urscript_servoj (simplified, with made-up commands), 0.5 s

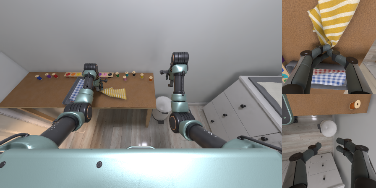R joints 31 -7 94 -10 -113 -2, 590 -207 181, 21 -5 -98, 98 0 21, 39, tips 0 -29 145, 12 27 146, -12 27 146. L joints 40 10 54 2 -93 -6, 616 355 49, 0 10 -99, -100 0 0, 0, tips 0 3 142, 12 -5 145, -12 -5 145. Torso joints 741. Base. Head 0 56. Camera 126 1 710, 56 0 -83, 0 -100 0
right: servoj([0.5480, -0.1252, 1.6366, -0.1802, -1.9659, -0.0266])
right: rq_move(177)
right: set_thumb([0.000, -0.029, 0.145])
right: set_index([0.012, 0.027, 0.146])
right: set_middle([-0.012, 0.027, 0.146])
left: servoj([0.7036, 0.1750, 0.9387, 0.0315, -1.6304, -0.1130])
left: rq_move(255)
left: set_thumb([0.000, 0.003, 0.142])
left: set_index([0.012, -0.005, 0.145])
left: set_middle([-0.012, -0.005, 0.145])
set_torso([0.741])
set_base([0.000, 0.000, 0.0000])
set_head([-0.0014, 0.9786])

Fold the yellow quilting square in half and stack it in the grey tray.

right: servoj([0.5479, -0.1242, 1.6367, -0.1787, -1.9659, -0.0264])
right: rq_move(176)
right: set_middle([-0.012, 0.028, 0.146])
left: servoj([0.7022, 0.1140, 0.9537, -0.0157, -1.6437, -0.0857])
left: set_thumb([0.000, -0.013, 0.132])
left: set_index([0.012, 0.009, 0.138])
left: set_middle([-0.012, 0.009, 0.138])
set_base([0.000, 0.024, 0.0075])
